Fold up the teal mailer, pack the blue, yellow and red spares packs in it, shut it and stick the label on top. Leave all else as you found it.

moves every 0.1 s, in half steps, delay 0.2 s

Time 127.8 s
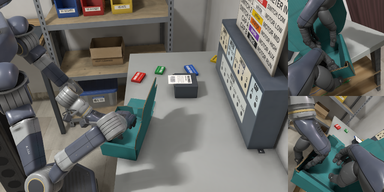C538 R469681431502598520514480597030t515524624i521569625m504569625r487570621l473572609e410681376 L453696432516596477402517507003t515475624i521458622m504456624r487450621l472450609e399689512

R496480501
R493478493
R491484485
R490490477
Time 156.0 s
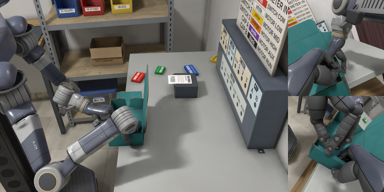C538 R474698433501600494503505600003t514539623i519557625m503558623r488559621l473561609e417680379 L459684435544584467412547503000t513452619i522449626m504450625r488449622l473447609e395693519

hold
Rt505530485i500483493r500497499
L508544501
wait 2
R502524500 L509546503
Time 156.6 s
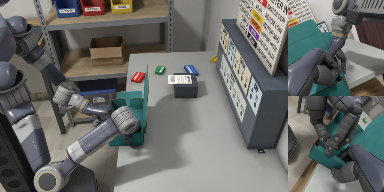C538 R474698433501600494503506600003t513539623i519557625m503558623r488559621l473561609e417680379 L459684435545583467413548503000t513451619i522449626m504450625r488449622l473447609e394693519

R502526500 L509550503
L509554503
R504528499 L509556504
hold
hold
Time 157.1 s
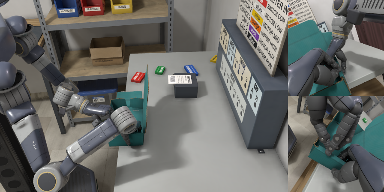C538 R473698433502600494503505600003t513539623i518557624m503559623r488559621l473561609e416680379 L459684435545582466413549503000t514451619i522448626m504450625r488449622l473447609e393694520

hold
L511558504
L511560504
L511562504
L511564504
hold
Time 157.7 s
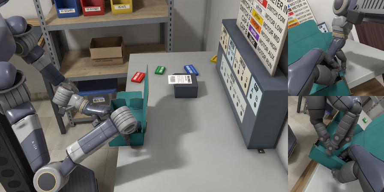C538 R473698433502600495503505600003t513539623i518557624m503559623r488559621l473561609e416680379 L458684435546582466413550503000t514450619i522447626m504450625r488449622l473447609e392694520

hold
R504530497t505523490i502486495m501496499 L513564502
R504532497t504518493i502489497m501498500r500498499
R504534499t504514495i501491497m501499500r500499500
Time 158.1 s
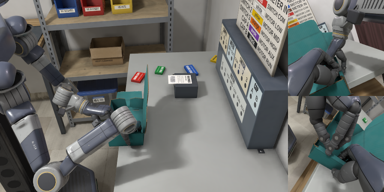C538 R473698433502600495503505600003t513539623i519557624m503559623r488559621l473561609e416680379 L458684435546582465414550503000t514450619i522447626m504450625r488449622l473447609e392694520

R504530499t503511496i500493497m500499500
R504524497t503509497i500494498
R504524497t503508498i500495499m500500501l500501500
R504524497t503508498
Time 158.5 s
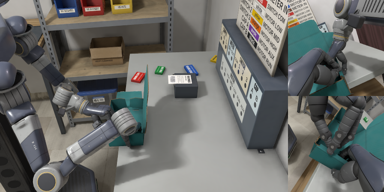C538 R473700433502600495503505600005t513538623i521557624m504559624r488559621l473561609e416681379 L458684435546582465414550503000t514450619i522447626m504450625r488449622l473447609e392694520

Rt502507498i499497499
Rm500501500
Rt502507498i500498500
L513564504
Rt502506498 L513564506501500514500e488508514
L514566508492506514500
L514566508488508514500
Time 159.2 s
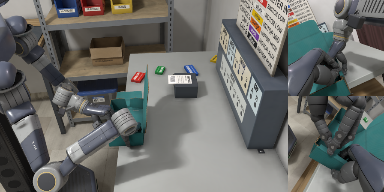C538 R473700433501600495503505600006t513537624i521556624m504560624r488559621l473562609e416681379 L458684435546581465414550503000t514450619i522447626m504450625r488449622l473447609e392694521

L514564508488506514500
L515564505490506514500
L515562505490506514500
hold
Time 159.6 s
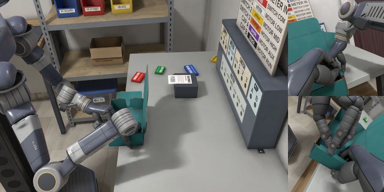C538 R473700433501600495503505600007t514536624i521556624m504560624r488559621l473562609e416681379 L458685436542575449413550503000t515449618i522446627m504450625r488449622l473447609e385698526

L514560501504498513500
L514558501
hold
Rt502505499i500499500
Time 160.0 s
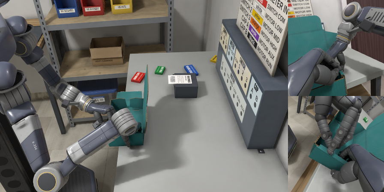C538 R473700433501600495503505600007t514536624i521556624m504560624r488559621l473562609e416681379 L458685436539571442413549502000t515449618i522445627m504450625r488449622l473447609e382699527

R503518495t501502500
R505510495t500499500i500501500r500501500l500501500 L516558501
R505498495t500498500i500502500m500502500r500503500l500502500
R505484495t500496500i500503500m500504500r500504500l500504500
R508460497506500501500t500495500i500503500m500505500r500504500l500505500
